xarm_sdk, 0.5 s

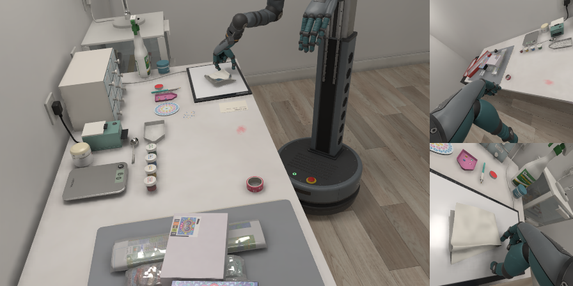R 270 -343 777, -18 8 -98, 33 -93 -14, 33, tips 15 15 124, 15 81 126, 6 44 74, -10 40 66, -22 39 60. L 478 149 1049, 0 0 -100, -100 0 0, 96, tips 15 12 123, 21 -106 124, 4 -106 125, -13 -107 122, -28 -104 102. Camera 1471 609 1459, -61 -54 -58, -61 78 -9
right.set_servo_cartesian([270.3, -342.8, 776.6, -172.0, 7.8, 20.6])
right.set_gripper_position(290)
right.move_thumb(15.3, 14.6, 124.5)
right.move_index(15.0, 81.0, 125.7)
right.move_middle(6.3, 43.5, 74.2)
right.move_ring(-9.8, 40.0, 66.0)
right.move_little(-21.6, 38.9, 59.7)
left.set_servo_cartesian([478.1, 149.5, 1048.9, 179.9, 0.0, -89.9])
left.set_gripper_position(850)
left.move_thumb(15.1, 12.0, 123.1)
left.move_index(21.1, -105.7, 124.2)
left.move_middle(4.0, -106.2, 125.3)
left.move_ring(-12.5, -106.9, 121.5)
left.move_little(-28.1, -104.4, 102.2)

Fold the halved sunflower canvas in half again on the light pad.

right.set_servo_cartesian([272.4, -339.1, 801.0, -171.9, 7.8, 20.6])
right.set_gripper_position(286)
right.move_thumb(15.2, 14.5, 124.4)
right.move_index(15.0, 79.3, 125.7)
right.move_middle(6.3, 43.5, 74.3)
right.move_ring(-10.1, 40.0, 66.5)
right.move_little(-21.2, 38.9, 60.2)
left.set_servo_cartesian([478.1, 149.6, 1048.9, 179.9, 0.0, -89.9])
